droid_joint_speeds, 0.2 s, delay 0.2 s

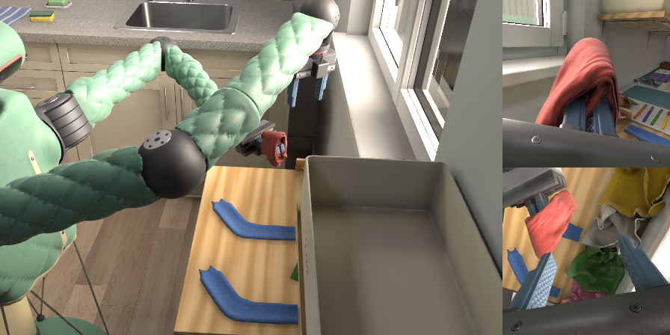R joints 111 -12 -80 60 -70 102 -60, 701 381 369, -8 7 -99, 68 74 0, 70. L joints 115 89 -120 136 -59 -17 134, 652 329 244, 79 -59 18, -56 -81 -17, 4. Torso joints 462. Camera 897 -751 933, -23 79 -56, 96 29 3

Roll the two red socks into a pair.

[-0.04, 0.14, 0.05, 0.12, 0.06, -0.02, 0.12, 0.30, -0.06, -0.01, 0.03, -0.05, -0.64, 0.00, -0.05, 1.00, 0.000]
